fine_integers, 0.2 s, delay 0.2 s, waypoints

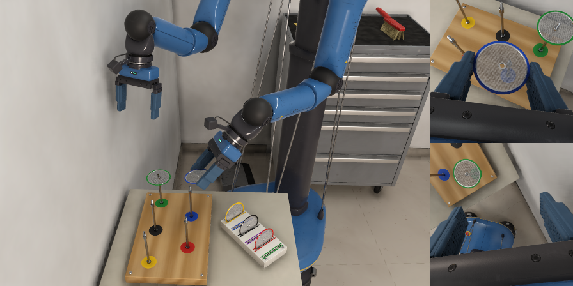R 628 -40 297, 21 8 -97, 43 -90 2, 94. L 596 175 178, 68 -24 -70, -47 -87 -17, 67. Camera 1089 770 843, -55 -60 -59, -74 68 0
62775,-3993,29703,-30154,-6783,-3558,9400,59575,17509,17777,27430,-8025,12056,6745

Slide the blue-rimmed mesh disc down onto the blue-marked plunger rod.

62757,-4013,29695,-30151,-6789,-3557,9400,60387,16382,16890,26465,-6606,12397,6357
